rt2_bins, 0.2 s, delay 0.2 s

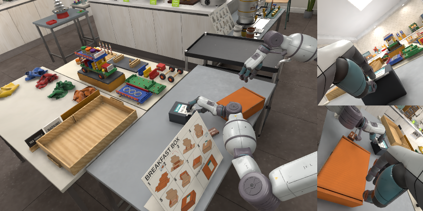R 780 52 177, 13 1 -99, 10 99 3, 24, tips 21 36 153, 30 80 154, 6 81 154. L 831 439 86, 59 41 -69, -57 -39 -72, 5, tips 22 -44 153, 30 -69 155, 6 -69 155. Base. Camera 29 1009 959, 70 -31 -64, -49 -87 -11

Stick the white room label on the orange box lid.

0 128 128 128 128 128 128 202 128 128 128 128 128 128 128 128 128 128 128 128 128 128 128 254 129 118 125 127 134 125 129 132 127 128 128 128
